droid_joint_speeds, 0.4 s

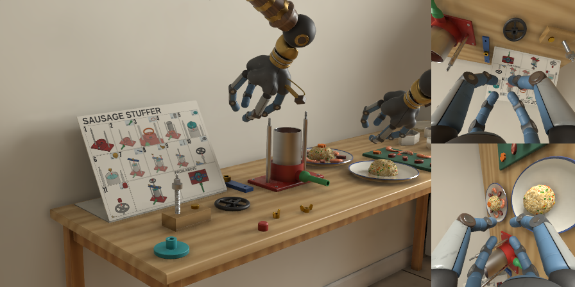R joints 93 58 -142 124 -21 -63 -51, 543 -338 166, 76 -16 -63, -33 75 -58, 48, tips 0 -33 179, 33 0 179, 0 34 179, -34 0 179. L joints 38 95 -134 130 21 -69 87, 615 177 283, 62 3 -78, -67 55 -51, 37, tips 0 29 178, 29 0 177, 0 -28 178, -28 0 178. Torso joints 535. Base. Camera -590 1339 591, 73 -64 -24, -66 -75 0

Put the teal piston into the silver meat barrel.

[0.00, 0.00, 0.00, 0.00, 0.00, 0.00, 0.00, 0.76, 0.000, 0.000, 0.000, 0.000, 0.000, 0.000, 0.000, 0.000, 0.000, 0.000, 0.000, 0.000, 0.51, -0.01, -0.46, 0.12, -0.84, 0.10, 0.11, 0.80, 0.000, 0.003, 0.003, 0.004, 0.000, 0.002, 0.000, -0.007, 0.003, -0.006, 0.000, 0.003, 0.000, 0.000, 0.000, 0.000]
